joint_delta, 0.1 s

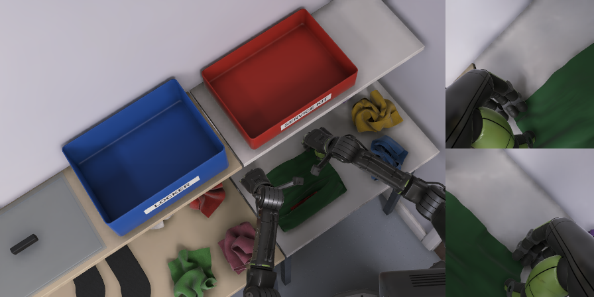R joints 37 21 -33 78 23 -66 20, 608 -179 21, 1 0 -100, 99 13 1, 25, tips 15 27 124, 21 67 125, 4 67 125, -12 68 122, -27 69 109. L joints 48 7 -51 67 18 -66 37, 610 28 19, -1 1 -100, -99 14 1, 26, tips 15 -26 124, 21 -67 125, 4 -68 125, -13 -68 122, -27 -70 109. Torso joints 427. Base. Camera 53 321 1932, 36 -13 -92, -55 -83 -10

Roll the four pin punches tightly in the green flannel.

R499499500497499504500501t500500500i500500500m500500500r500500500l500500500 L499499499498498504501501t500500500i500500500m500500500r500500500l500500500 B500500500
